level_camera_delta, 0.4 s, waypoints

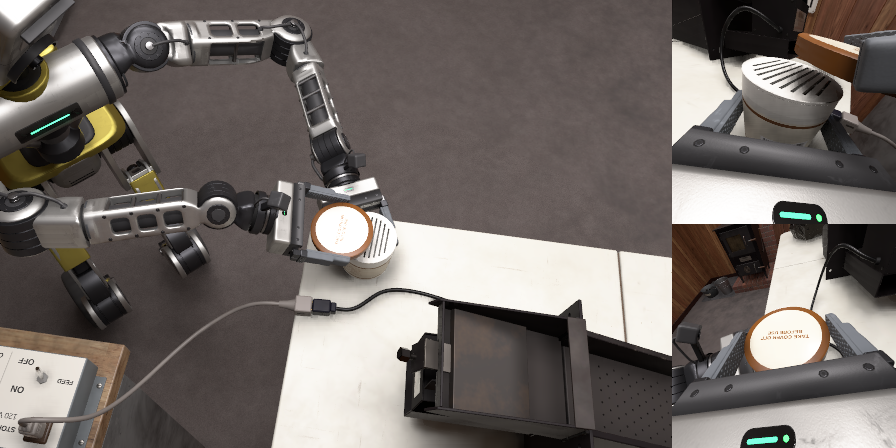R 34 907 470, 94 34 -1, -2 0 -100, 104. L 80 987 476, 31 10 -95, -95 0 -31, 94. Camera 1041, 2 88 47, 100 -3 0

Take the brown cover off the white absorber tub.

R501500503500500500484 L536499506500500500484
